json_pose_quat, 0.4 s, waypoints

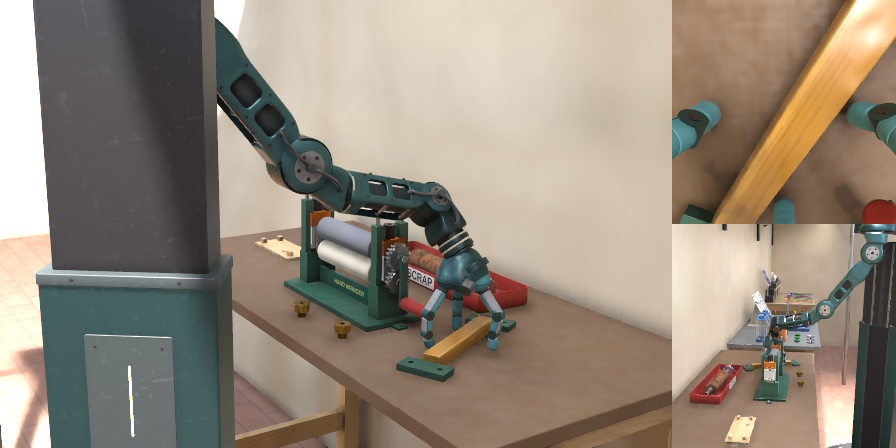R 266 -460 21, 0 0 -100, 49 87 0, 108, tips 0 -62 152, 53 31 153, -54 31 153. Base. Camera -1183 -336 574, 97 7 -24, 7 -100 1
{"arm": {"position": [0.266, -0.460, 0.021], "rotation": [0.002, 0.252, 0.968, 0.001], "gripper": 0.108, "thumb": [0.000, -0.062, 0.152], "index": [0.053, 0.031, 0.153], "middle": [-0.054, 0.031, 0.153]}, "base": [0.000, 0.000, 0.000]}

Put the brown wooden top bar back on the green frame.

{"arm": {"position": [0.265, -0.460, 0.018], "rotation": [0.002, 0.252, 0.968, 0.000], "thumb": [0.000, -0.063, 0.152], "index": [0.054, 0.031, 0.153], "middle": [-0.054, 0.032, 0.153]}}
